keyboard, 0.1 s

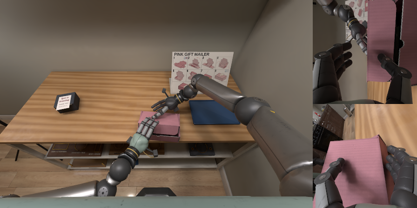R -8 620 434, -83 49 -27, 5 54 84, 98, tips 0 -58 145, 23 58 147, 0 58 147, -23 58 147. L -22 564 311, 47 18 86, -8 98 -16, 60, tips 0 39 145, 23 -38 147, 0 -38 146, -23 -38 146. Base. Camera 725, 0 78 63, 100 0 0

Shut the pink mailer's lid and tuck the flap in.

R> f2 s2 i2 z2 L> f6 s1 z2
